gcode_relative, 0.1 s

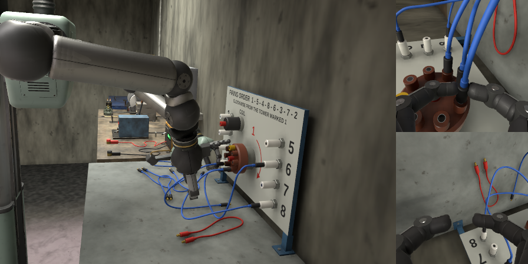R 443 -427 258, 21 34 -92, -1 94 35, 24, tips 0 -22 129, 23 100 131, 0 20 130, -23 100 131. L 658 -54 184, 32 -86 -40, -3 42 -91, 9, tips 0 15 128, 23 -103 129, 0 -11 130, -23 -104 128. Base. Camera 224 -1206 602, 28 93 -23, 96 -27 6

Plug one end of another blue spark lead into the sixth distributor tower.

T1 G91 G1 X0.3 Y0.0 Z-0.1 A0.0 B0.0 C0.0 S23.7
T2 G91 G1 X0.3 Y0.0 Z-0.2 A0.0 B0.0 C0.0 S0.0
